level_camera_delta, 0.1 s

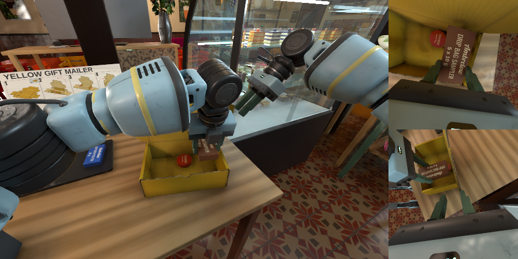R 148 214 432, -59 80 -6, -9 0 100, 32. L 35 290 332, -4 97 24, 99 0 16, 55. Base. Camera 406, 0 56 83, 100 0 0

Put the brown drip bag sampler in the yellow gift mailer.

R500500500 L498551509500501500499 B500500500
